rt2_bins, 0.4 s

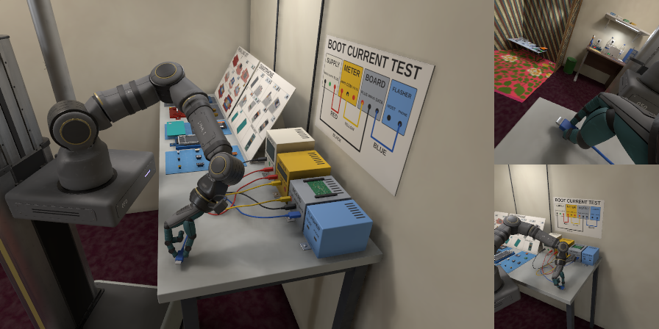R 367 -177 23, 5 -36 -93, -99 -14 0, 4, tips 14 27 105, 13 49 105, 6 37 57. Base. Camera 566 -667 541, -9 87 -49, 99 11 2

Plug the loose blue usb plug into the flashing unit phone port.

0 151 131 164 127 128 187 255 126 118 136 126 137 136 128 128 126 128 128 128
